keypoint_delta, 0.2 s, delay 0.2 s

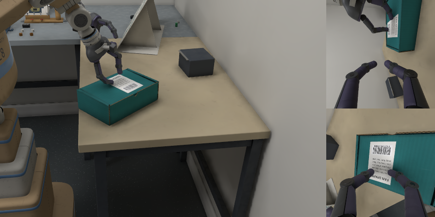R -137 536 1086, 42 89 20, -52 41 -75, 31, tips 0 -23 146, 0 25 147. L -158 472 1251, 73 24 -64, -18 97 16, 16, tips 0 17 146, 0 -16 146. Base. Camera 636, 2 52 85, 100 -5 0

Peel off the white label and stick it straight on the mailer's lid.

R500504498497502496501499503t500500500i500499499 L501501501499499499499499499i500500500 B500500500
